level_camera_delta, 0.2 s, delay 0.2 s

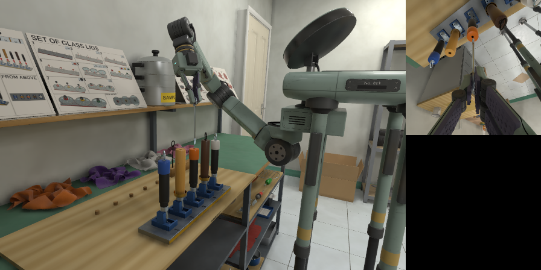R -26 39 790, 22 91 -36, 88 -2 48, 3. Base. Camera 427, 1 19 98, 100 -3 0

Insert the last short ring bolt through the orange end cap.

R501508501500500501497 B500500500
